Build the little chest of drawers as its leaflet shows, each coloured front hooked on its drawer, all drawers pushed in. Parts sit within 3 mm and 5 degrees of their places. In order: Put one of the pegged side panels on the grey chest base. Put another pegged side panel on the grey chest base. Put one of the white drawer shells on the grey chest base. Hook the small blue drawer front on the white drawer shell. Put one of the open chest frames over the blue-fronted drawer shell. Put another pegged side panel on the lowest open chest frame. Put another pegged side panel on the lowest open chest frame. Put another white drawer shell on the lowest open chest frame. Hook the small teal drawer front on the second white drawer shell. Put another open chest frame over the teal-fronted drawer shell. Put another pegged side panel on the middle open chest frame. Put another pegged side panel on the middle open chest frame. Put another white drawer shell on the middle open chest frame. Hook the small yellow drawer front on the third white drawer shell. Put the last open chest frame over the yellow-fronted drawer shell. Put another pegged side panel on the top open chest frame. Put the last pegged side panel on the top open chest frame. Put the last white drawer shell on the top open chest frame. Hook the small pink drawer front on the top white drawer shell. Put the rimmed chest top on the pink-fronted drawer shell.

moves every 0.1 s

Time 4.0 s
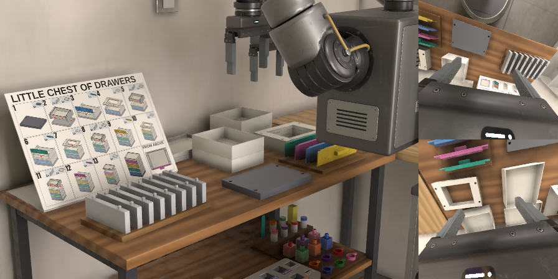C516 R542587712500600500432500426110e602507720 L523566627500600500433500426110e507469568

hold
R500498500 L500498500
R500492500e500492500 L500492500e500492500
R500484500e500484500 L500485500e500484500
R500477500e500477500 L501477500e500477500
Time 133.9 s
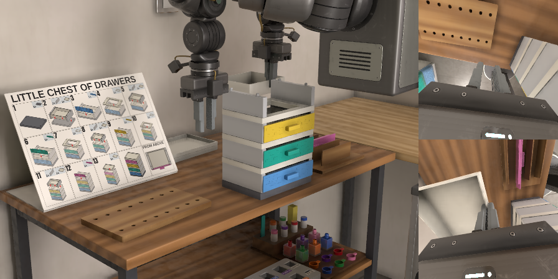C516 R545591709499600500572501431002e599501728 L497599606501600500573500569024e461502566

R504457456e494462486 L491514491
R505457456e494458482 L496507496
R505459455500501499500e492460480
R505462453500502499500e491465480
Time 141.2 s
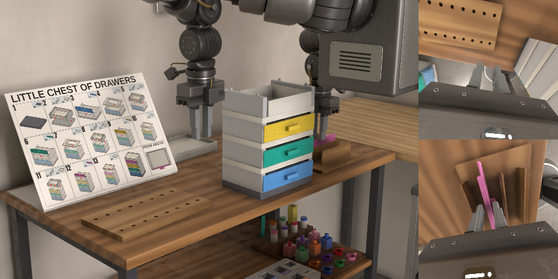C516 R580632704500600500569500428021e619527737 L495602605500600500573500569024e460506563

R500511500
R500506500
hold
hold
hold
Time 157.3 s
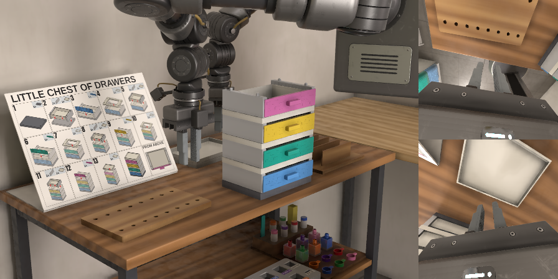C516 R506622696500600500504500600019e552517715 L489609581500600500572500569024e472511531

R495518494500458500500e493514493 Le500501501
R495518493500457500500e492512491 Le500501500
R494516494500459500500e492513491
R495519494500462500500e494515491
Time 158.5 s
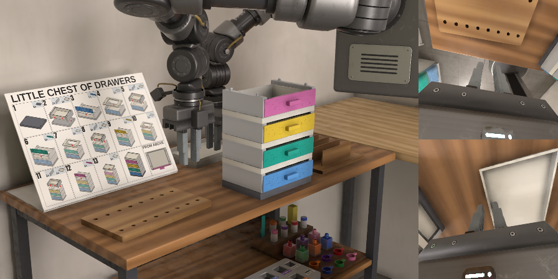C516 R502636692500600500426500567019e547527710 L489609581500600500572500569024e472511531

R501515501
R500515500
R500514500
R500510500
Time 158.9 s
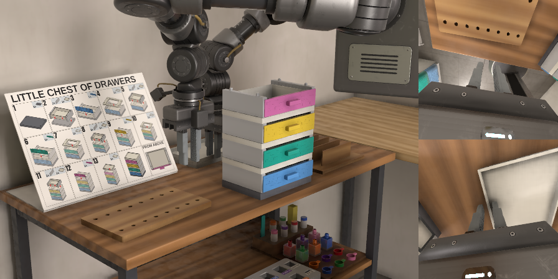C516 R502641692500600500426500567019e547531708 L489609581500600500572500569024e472511531

R500505500
R500502500
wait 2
R501500500500500500481
hold
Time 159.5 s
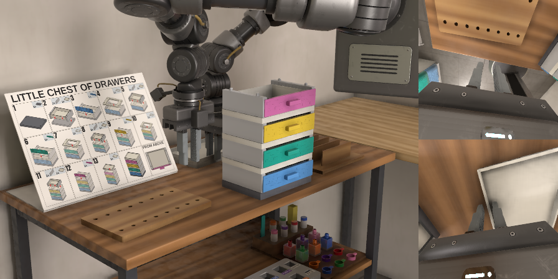C516 R502642692500600500426500567019e547532708 L489609581500600500572500569024e472511531

hold
hold
R500500500
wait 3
R500498500
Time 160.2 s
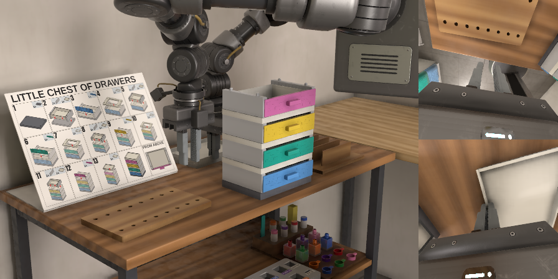C516 R502642692500600500426500567003e547532708 L489609581500600500572500569024e472511531

R501488499
R502476497
R505462492
R509454486500501500500
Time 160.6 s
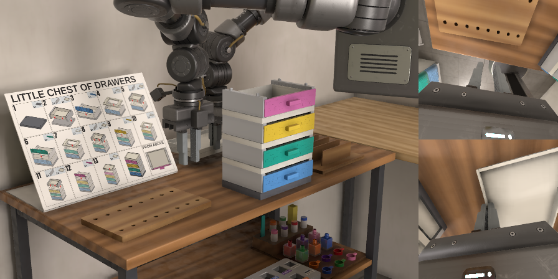C516 R504632690499600500426499568003e548526710 L489609581500600500572500569024e472511531

R512449482
R513449479500501499500
R514448479
R514447478500501499500
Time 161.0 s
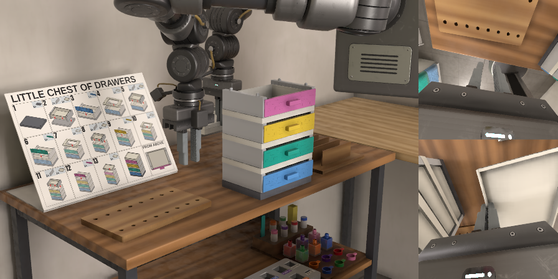C516 R509612682500600500427500569003e550512713 L489609581500600500572500569024e472511531

R515448478e506461499
R515448477500501500500
R515449477500501500500
R516450476
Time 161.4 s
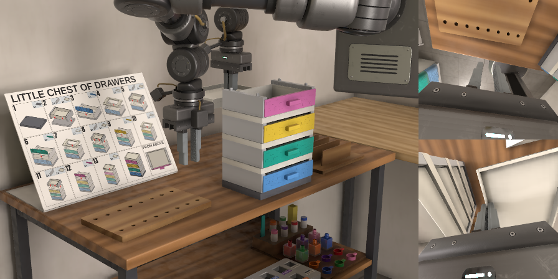C516 R515592673499600500428499570003e553498713 L489609581500600500572500569024e472511531

R516450475500501499500
R517450473
R519455470500501499500
R523462466500501500500e503469484
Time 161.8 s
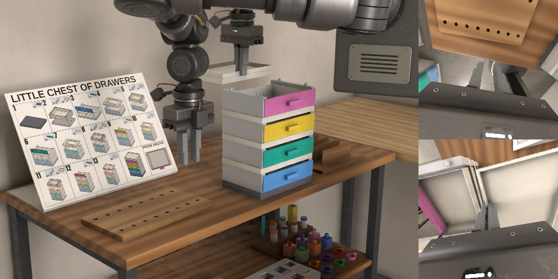C516 R522574663500600500429500571003e556485710 L489609581500600500572500569024e472511531

R527476459500502500500e496477480
R530489454500502500500e489485476
R531498451500502499500e483492471
R531500452500502499500e482493468
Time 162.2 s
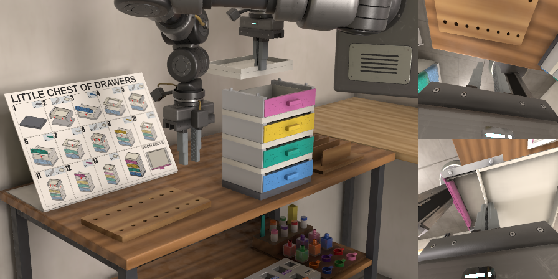C516 R533569646500600500431499573003e553478701 L489609581500600500572500569024e472511531

R529502454e481495466
R527504459500502500500e481497466
R521508469e483501471
R515510478e486504478
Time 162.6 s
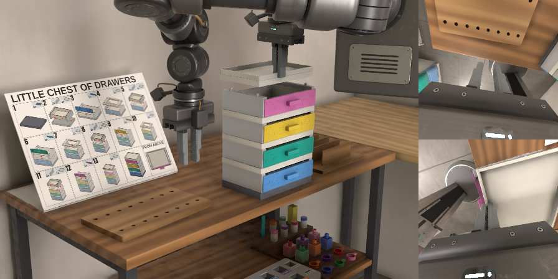C516 R543572631500600501433499574003e546476688 L489609581500600500572500569024e472511531

R507508489e492504488
hold
hold
hold
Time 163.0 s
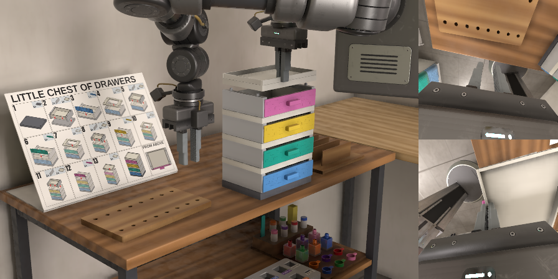C516 R544573630500600500433500574003e544478685 L489609581500600500572500569024e472511531

hold
R500502500500499500500
R500505500500498500500
R500506501
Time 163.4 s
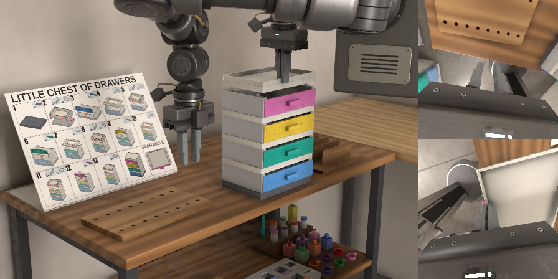C516 R544574629500600500432500573003e543478685 L489609581500600500572500569024e472511531

R501506501
R501505501
R501505500
R500503500
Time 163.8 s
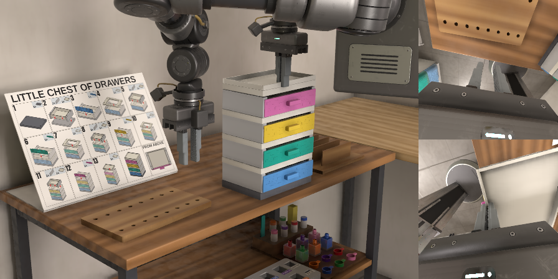C516 R544577630500600500432500573003e542480685 L489609581500600500572500569024e472511531

R500502500
hold
hold
hold
R500500500500500500516
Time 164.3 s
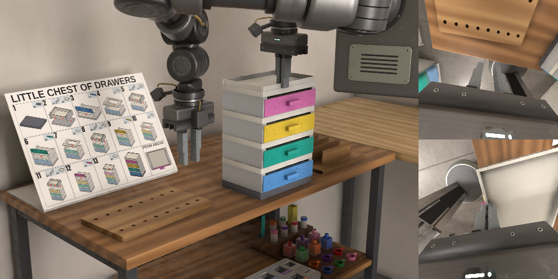C516 R544577630500600500432500573003e542481685 L489609581500600500572500569024e472511531

hold
hold
hold
R500493501
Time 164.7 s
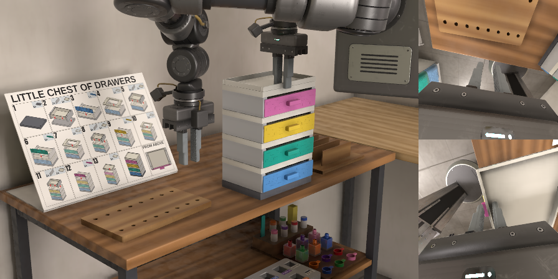C516 R544577630500600500432500573019e542481685 L489609581500600500572500569024e472511531

R499481503
R496476515
R491480533
R490489549
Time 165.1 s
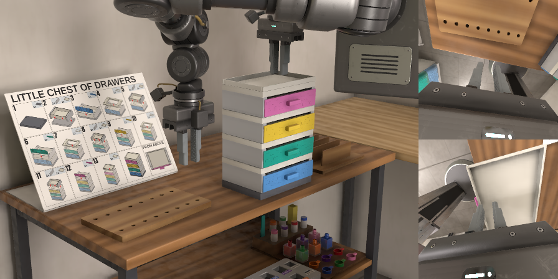C516 R542569638500600500432500573019e548476692 L489609581500600500572500569024e472511531

R493496558e534501550
R502499561
R512499560
R521500554
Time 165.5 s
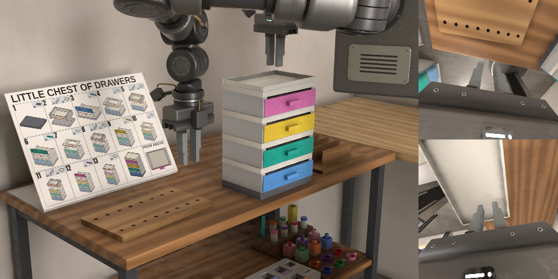C516 R543568661500600499432500573019e563477712 L488609581500600500572500569024e472511531

R527500547e545503538
R527501538e542495527
R524501529e535493518
R517501517e523496511
